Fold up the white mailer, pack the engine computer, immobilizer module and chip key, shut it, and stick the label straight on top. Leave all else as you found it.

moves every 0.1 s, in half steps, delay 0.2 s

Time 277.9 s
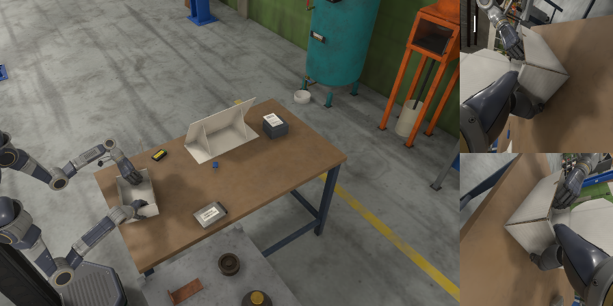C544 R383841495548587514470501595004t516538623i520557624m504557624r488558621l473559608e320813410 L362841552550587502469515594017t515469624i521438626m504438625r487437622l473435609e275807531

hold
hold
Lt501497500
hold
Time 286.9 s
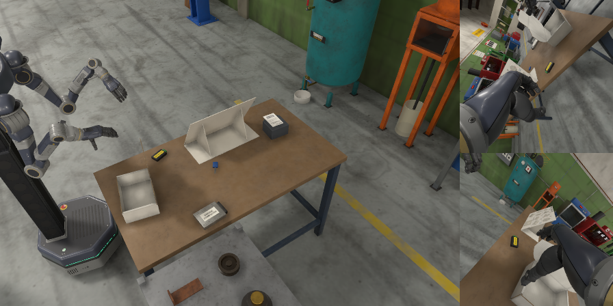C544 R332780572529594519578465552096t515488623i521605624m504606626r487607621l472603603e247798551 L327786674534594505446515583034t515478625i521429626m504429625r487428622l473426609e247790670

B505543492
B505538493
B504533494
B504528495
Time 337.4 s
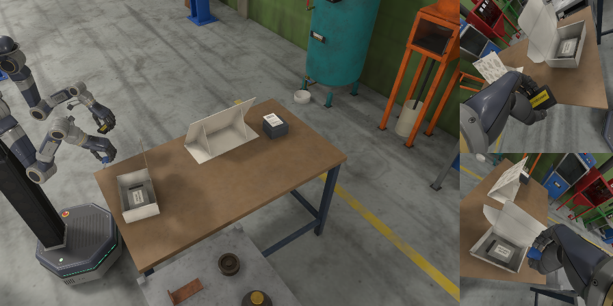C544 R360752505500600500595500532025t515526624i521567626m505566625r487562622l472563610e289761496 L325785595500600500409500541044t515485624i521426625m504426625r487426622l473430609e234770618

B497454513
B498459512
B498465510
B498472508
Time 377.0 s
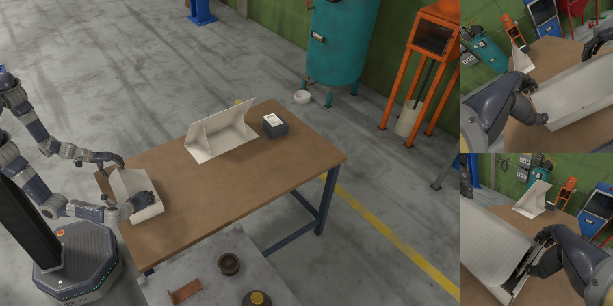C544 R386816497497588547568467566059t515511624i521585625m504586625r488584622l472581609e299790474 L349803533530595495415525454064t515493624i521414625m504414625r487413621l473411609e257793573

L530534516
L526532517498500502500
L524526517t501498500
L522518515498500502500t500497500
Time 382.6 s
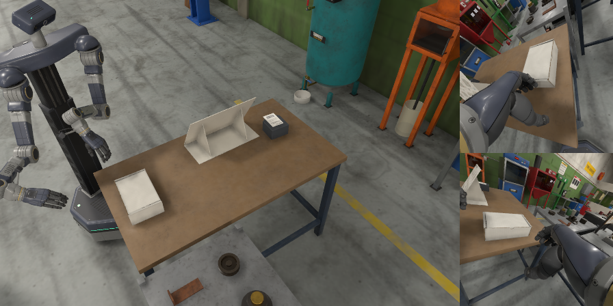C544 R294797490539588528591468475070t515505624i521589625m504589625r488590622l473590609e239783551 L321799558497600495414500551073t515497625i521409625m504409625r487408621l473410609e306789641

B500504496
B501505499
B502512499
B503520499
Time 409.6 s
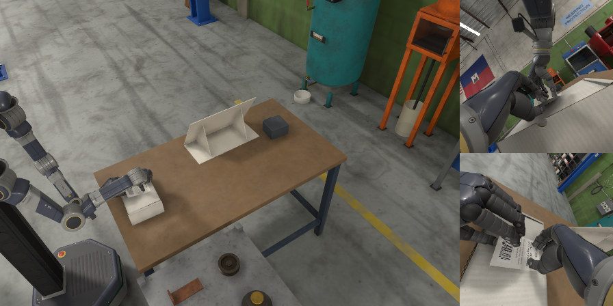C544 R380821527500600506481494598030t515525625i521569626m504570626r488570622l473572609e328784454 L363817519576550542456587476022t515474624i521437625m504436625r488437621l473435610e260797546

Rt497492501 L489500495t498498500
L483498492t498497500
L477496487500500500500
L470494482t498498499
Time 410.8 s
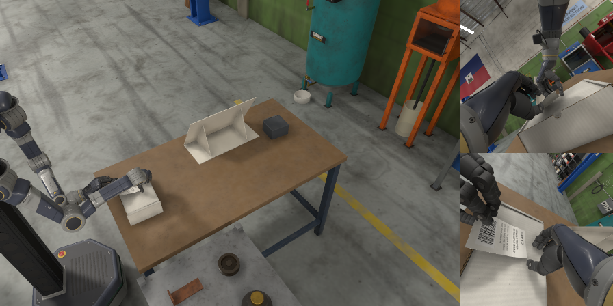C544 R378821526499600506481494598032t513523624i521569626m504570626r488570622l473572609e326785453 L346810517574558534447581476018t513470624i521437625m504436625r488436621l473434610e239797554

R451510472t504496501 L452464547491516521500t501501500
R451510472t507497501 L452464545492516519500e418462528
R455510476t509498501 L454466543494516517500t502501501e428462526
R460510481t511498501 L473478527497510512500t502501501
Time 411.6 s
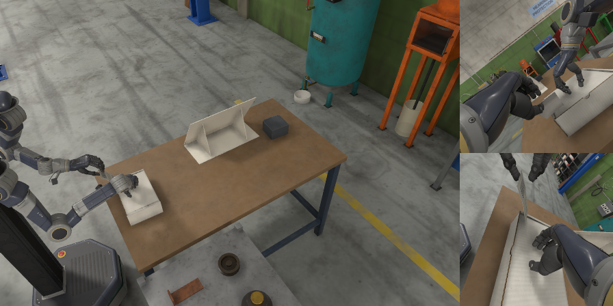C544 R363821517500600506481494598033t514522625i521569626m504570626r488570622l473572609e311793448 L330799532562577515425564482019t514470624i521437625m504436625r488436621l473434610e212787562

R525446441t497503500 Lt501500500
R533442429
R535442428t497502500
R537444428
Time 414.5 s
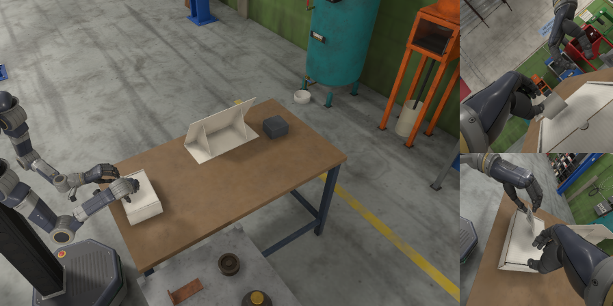C544 R374801493499600507481493598030t515525625i521569626m504570626r488570622l473572609e321788442 L355802521577556531442581494019t515471625i521437625m504436625r488436621l473434610e238797553

L522504489
L502500498
hold
hold
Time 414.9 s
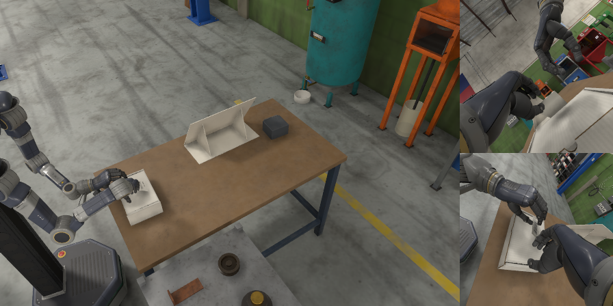C544 R374801493499600507481493598030t515525625i521569626m504570626r488570622l473572609e321788442 L362804518579551533446584498019t516470624i521437625m504436625r488436621l473434610e246798551

Lt499500500
hold
L498500502
hold
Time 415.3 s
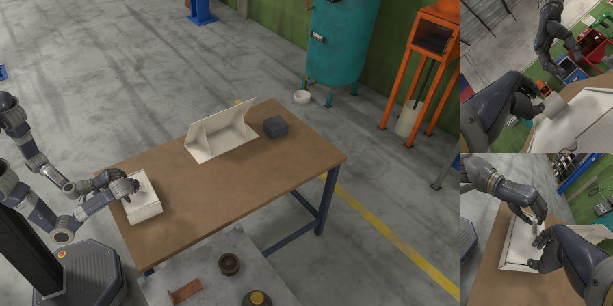C544 R374801493499600507481493598030t515525625i521569626m504570626r488570622l473572609e321788442 L362804518579551533446584498019t515470624i521437625m504436625r488436621l473434610e245798551

R498498502
hold
L498500502
hold
L503504504500498500500
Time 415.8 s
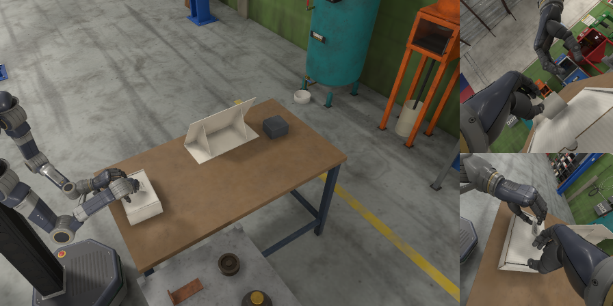C544 R374801494499600507481493598030t515525625i521569626m504570626r488570622l473572609e321788442 L362804518579551533446584498019t515470624i521437625m504436625r488436621l473434610e245798551

L505508505
L496518500500498500500
R500500504 L483528492
R504514531498500500500 L477538489
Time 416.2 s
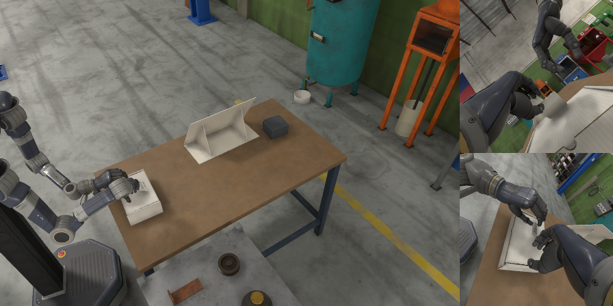C544 R374801494499600507481493598030t515525625i521569626m504570626r488570622l473572609e321788442 L362807519579552534446584497019t515470624i521437625m504436625r488436621l473434610e246798550

R511528558 L481544490
R513534572496500500500 L485546494t501500500
R513534572496502500500 L488542497
R503536571 L492526497
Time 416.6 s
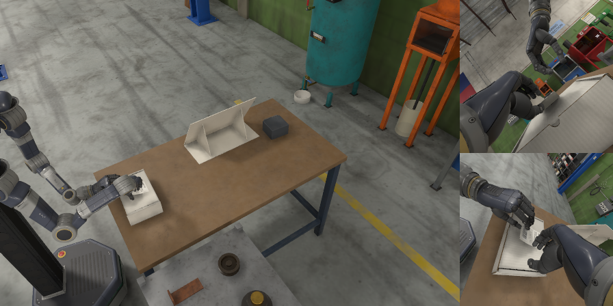C544 R377806504499600505481495598030t515525625i521569626m504570626r488570622l473572609e324787446 L359816517579551534446584497019t515470624i521437625m504436625r488436621l473434610e246798551

R492538569498502498500
R478540566
R469538557
R478522534
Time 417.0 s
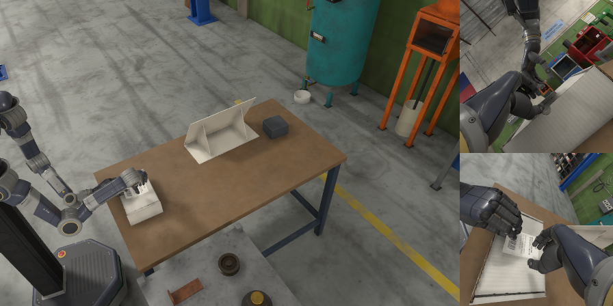C544 R376814519499600503482497598030t515525625i521569626m504570626r488570622l473572609e325786451 L358819517579551534446584497018t515470624i521437625m504436625r488436621l473434610e246798551

R491506511
hold
hold
hold
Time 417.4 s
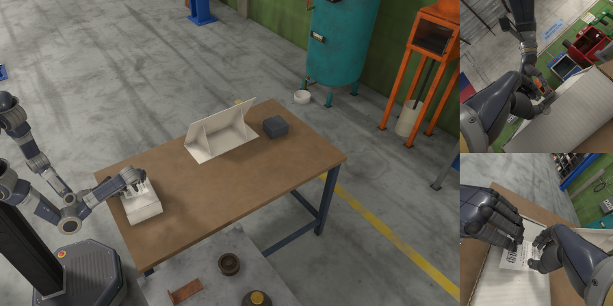C544 R374817523499600503482497598030t515525625i521569626m504570626r488570622l473572609e323787453 L358819517579552534446584497018t515470624i521437625m504436625r488436621l473434610e246798551

Lt500501500
Lt500501501
L500498498
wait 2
L498500500
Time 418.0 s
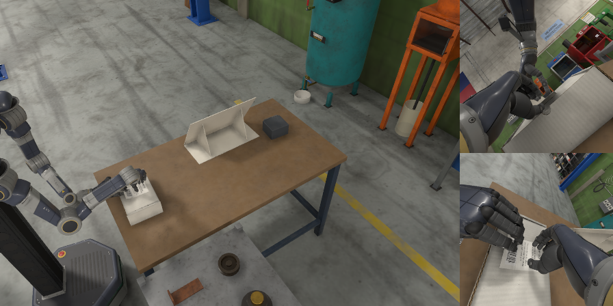C544 R374817523499600503482497598030t515525625i521569626m504570626r488570622l473572609e323787453 L358819516578552534446584497019t514471625i521437625m504436625r488436621l473434610e247798550

hold
R500506500 Lt501500499
R500518500
R498524500
R496522500 Lt501501500
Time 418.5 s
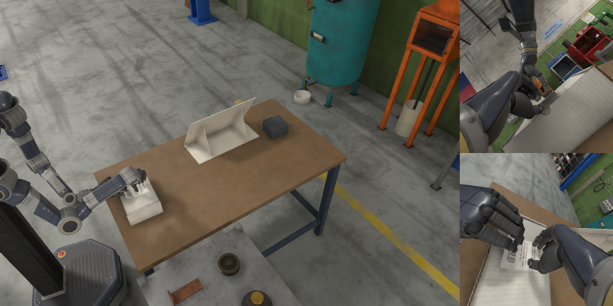C544 R374818523499600503482497598030t515525625i521569626m504570626r488570622l473572609e323787453 L358819516579552534446584497018t515470624i521437625m504436625r488436621l473434610e247798550

R498518500
R498520500
R496522500t500500499
R496524500
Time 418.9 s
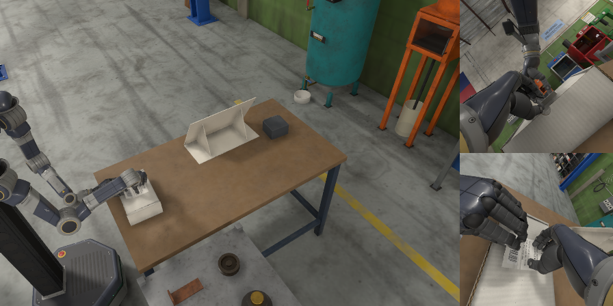C544 R374821523500600503482497598030t515525625i521569626m504570626r488570622l473572609e322787453 L358819516579551534446584497019t515471624i521437625m504436625r488436621l473434610e247798550

hold
hold
Rt500503500i500497499m500499500
Rt500510498i500494498m500497499
Rt501517497i500491498m500495499
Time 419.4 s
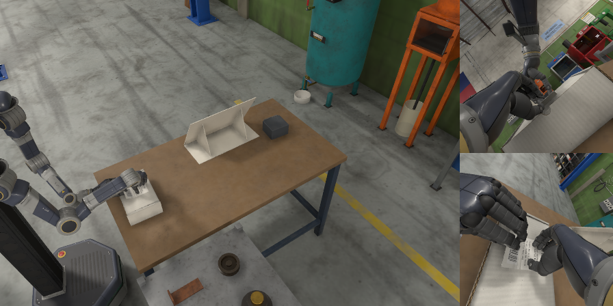C544 R374821523500600503482497598030t516524623i521569625m504569625r488570622l473572609e322788453 L358819516579551534446584497019t515470624i521437625m504436625r488436621l473434610e247798550

R496520500t501518496i500493498m500495499 L498500498
Ri500496499 L492500497
Rt500509498i500501500m500501500 L490500497
Rt499497502i500505502 L488498497
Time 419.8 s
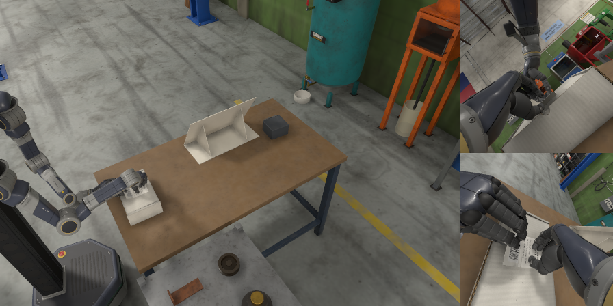C544 R374822523500600503482497598008t516538620i521559622m504563623r488570622l473572609e322788453 L357819516579551534446584497018t515470624i521437625m504436625r488436621l473434610e247798550

Rt499492503i500508503m500506503 L485498494
Rt499490504 L483498492t500500501
Rt499489504i500509503m500506503 L487498494t500499500
Rt499488503
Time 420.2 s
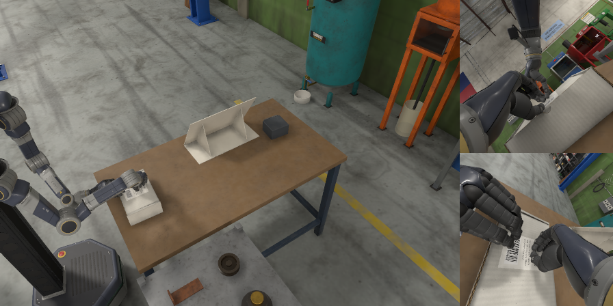C544 R374822523500600504482496598006t516540620i521558622m504563623r488569622l473572609e322788453 L354819514579551534446584497019t515470624i521437625m504436625r488436621l473434610e246798551

Rt499488503i500508502
Rt499488503
Rm500505502
Rt499489503
Rt499489503i500507502 L498498500
L489494495
Rt499488503 L474488495t499505500i500495500m500496500r500495500l500495500
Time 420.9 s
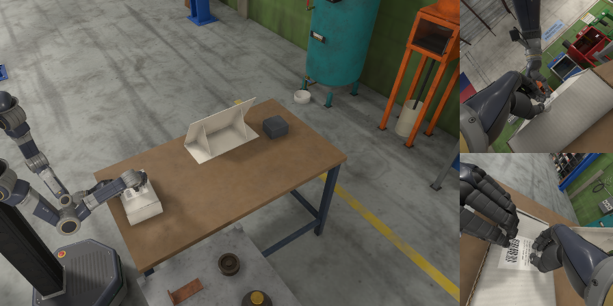C544 R374822524500600504482496598011t516537621i521562623m504564623r488569622l473572609e322788453 L354819514579551534446584497018t516470624i521437625m504436625r488436621l473434610e245798551

R502514500 L458470517491502509500t499506500i500494500m500494500r500494500l500494500
R508510503 L442450543481504520500
R513508508e518488500 L434440558479504524500
R519508510 L434440560479504522500t500501500
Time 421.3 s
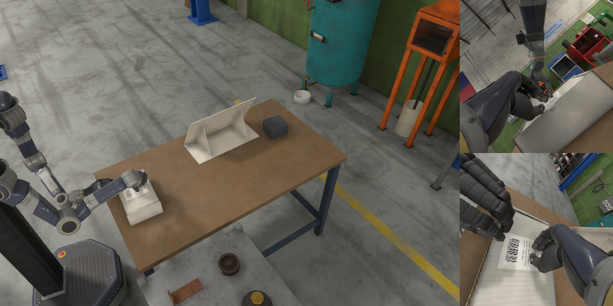C544 R374822524499600504482496598015t518535622i521564624m504566624r488569622l473572609e323787453 L347814516576557531442581494027t515474624i521432625m504432625r488431622l473429610e234796556

R523510509 L436440559479504522500
R521510507 L441444553479504522500
R514510504 L464464532486502512500
L489488511
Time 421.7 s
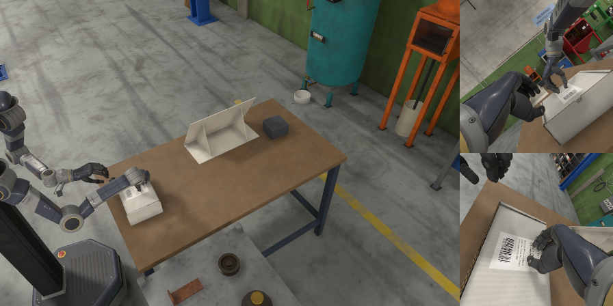C544 R378821526499600503482497598024t520529623i521568625m504568625r488569622l473572609e327784454 L332802528565574518428568484030t515476624i521431625m504430625r488430622l473428610e214787562

hold
hold
hold
hold
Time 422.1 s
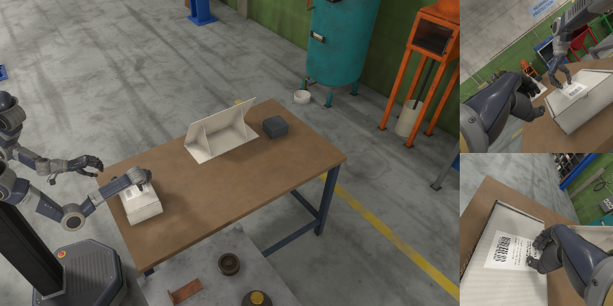C544 R379821526499600503482497598025t520528623i521568625m504568625r488569622l473572609e328784454 L329799531563577515426564482030t515476624i521431625m504430625r488430622l473428610e212786562

L502500498
hold
L502502500
hold
hold
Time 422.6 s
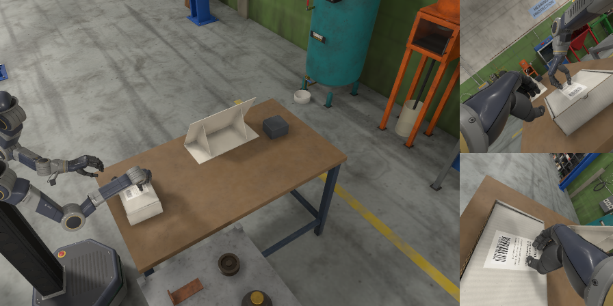C544 R379821526499600503482497598025t520528623i521568625m504568625r488569622l473572609e328784454 L329799531563576515426564482030t515476624i521431625m504430625r488430622l473428610e212786562

R491512493
R478512485
R464512480
R457512475
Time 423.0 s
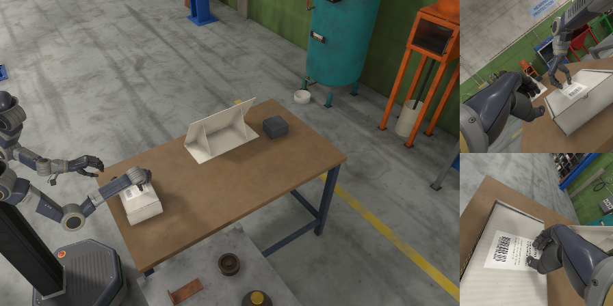C544 R378821526500600503483497598024t517529623i520569625m504568625r488569622l473572609e326785453 L329799531563577515426564482030t515476624i521431625m504430625r488430622l473428610e212786562

R453512472
R453512474
R457512477
R460512477
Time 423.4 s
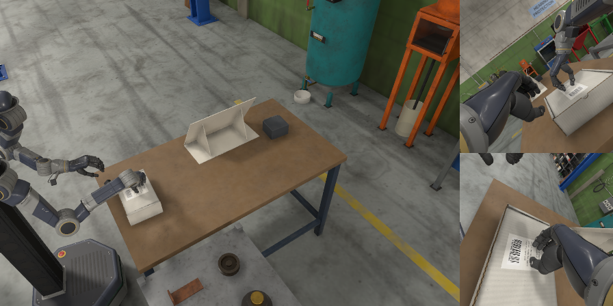C544 R370822521500600504482497598024t513530623i520569625m504568625r488569622l473572609e318790450 L329799531563577515426564482030t515476624i521431625m504430625r488430622l473428610e212786562

R466512480
R472512484
R481512490
R489508495
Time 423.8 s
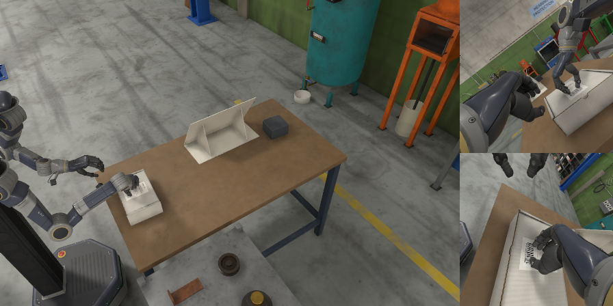C544 R363822518501600504482497598024t512529623i520569625m504568625r488569622l473572609e311793448 L329799531563577515426564482030t515476624i521431625m504430625r488430622l473428610e212786562

R493492495
R493472491m500501500
R500450470506510501500t501496501i501503500m500503500r500503500l500502500
R503442442510520499500t500492500i501507500m500507500r500507500l500506500
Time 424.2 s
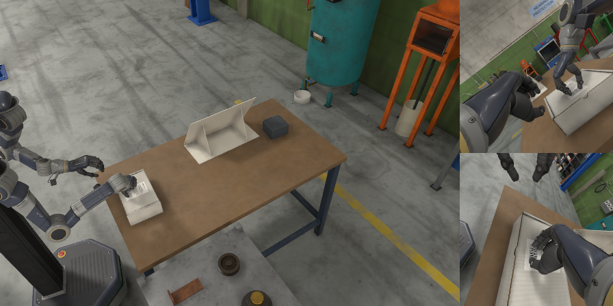C544 R362821517500600503482497598028t515526624i520569625m504569625r488569622l473572609e311793448 L330800531563577515426564482030t515476624i521431625m504430625r488430622l473428610e212786562

R503440428512524499500t500490500i500509500m500509500r500509500l500508500
R503442426512524499500t500492500i500507500m500507500r500507500l500507500
R505446426512524499500
R505450424512524501500
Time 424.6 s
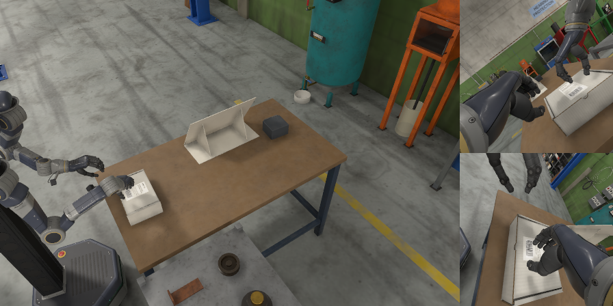C544 R362808505501599511496489599045t515517624i521577625m504577625r487577622l472579609e304795445 L329799531563576515426564482030t515476624i521431625m504430625r488430622l473428610e212786562

R504454420510524501500
R504454418510526499500
R504456420512526499500
R503460426510522499500
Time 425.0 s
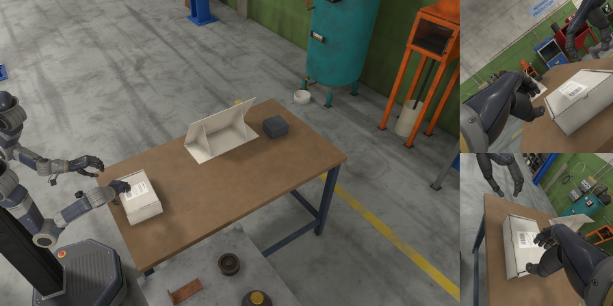C544 R364797488504598519515480597049t515515625i521579625m504579625r487580622l473581609e299796444 L330799531563577515426564482030t515476624i521431625m504430625r488430622l473428610e212786562

R502474454506512501500
R500490484
hold
hold
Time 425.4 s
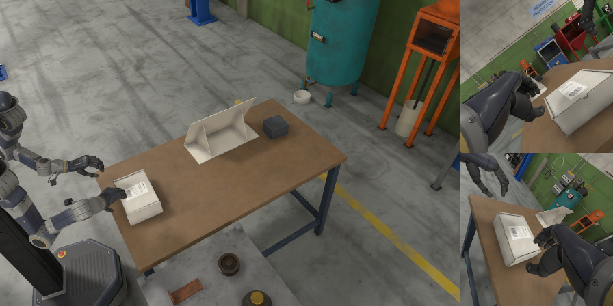C544 R365790475508596525527474593049t515515625i521579625m504579625r487580622l473581609e299796443 L329799531563577515426564482030t515476624i521431625m504430625r488430622l473428610e212786562

hold
hold
hold
hold
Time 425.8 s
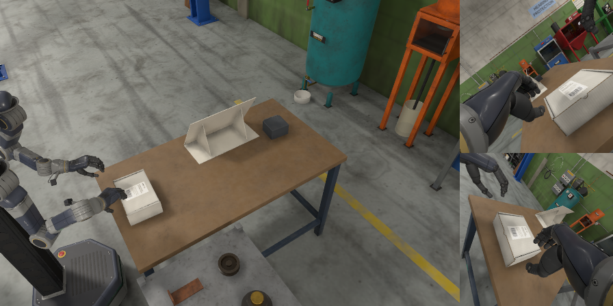C544 R365790476507597525527474593049t515515625i521579625m504579625r487580622l473581609e299796443 L330799531563577515426564482030t515476624i521431625m504430625r488430622l473428610e212786562

hold
hold
hold
hold
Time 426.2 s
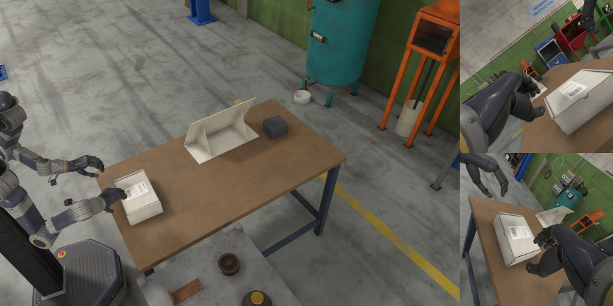C544 R365790476507597525527474593049t515515625i521579625m504579625r487580622l473581609e299796443 L330799531563577515426564482030t515476624i521431625m504430625r488430622l473428610e212786562

hold
hold
hold
hold
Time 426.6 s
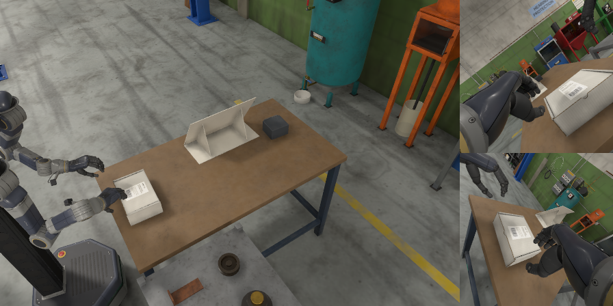C544 R365790476507597525527474593049t515515625i521579625m504579625r487580622l473581609e299796443 L330799531563577515426564482030t515476624i521431625m504430625r488430622l473428610e212786562

done
